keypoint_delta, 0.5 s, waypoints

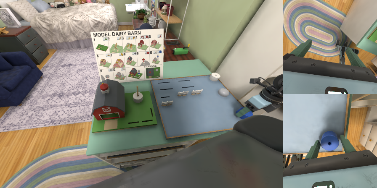R 508 439 251, 0 100 0, 95 0 30, 64. L -464 272 66, 0 100 0, 95 0 31, 110. Base. Head -18 50. Camera 477, 0 77 64, 100 0 0

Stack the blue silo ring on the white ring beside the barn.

R500502500523500507477500493 L500500500 B500500500
